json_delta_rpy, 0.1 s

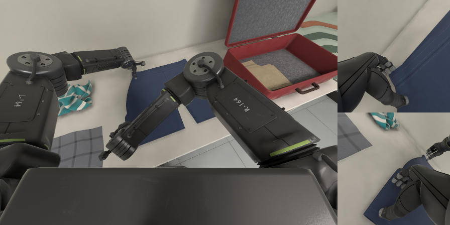R 293 183 798, 0 0 -100, 91 41 0, 61, tips 13 3 104, 18 76 106, 3 77 105, -10 77 102, -23 78 90. L 689 207 803, 0 0 -100, -98 -19 0, 61, tips 13 -2 104, 18 -76 106, 3 -76 105, -10 -77 102, -23 -77 91. Base. Head 0 60. Camera 121 2 1314, 50 0 -87, 0 -100 0

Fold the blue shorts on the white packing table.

{}
